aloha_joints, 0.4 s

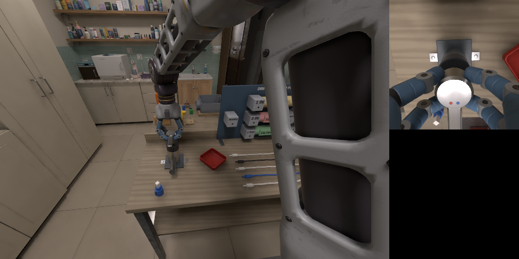R joints -27 19 100 0 60 117, 774 237 166, 0 1 -100, -1 -100 -1, 22, tips 20 -18 145, 18 20 145, -18 18 145, -18 -17 145. Torso joints 343. Camera 322 181 493, 82 -8 -56, -10 -100 0
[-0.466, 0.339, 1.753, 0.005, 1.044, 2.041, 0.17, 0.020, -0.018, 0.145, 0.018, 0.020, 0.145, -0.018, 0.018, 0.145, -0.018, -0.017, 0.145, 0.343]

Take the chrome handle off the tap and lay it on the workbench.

[-0.465, 0.335, 1.743, 0.005, 1.060, 2.042, 0.06, 0.018, 0.020, 0.120, 0.018, -0.033, 0.105, -0.018, -0.032, 0.106, -0.018, 0.032, 0.106, 0.343]
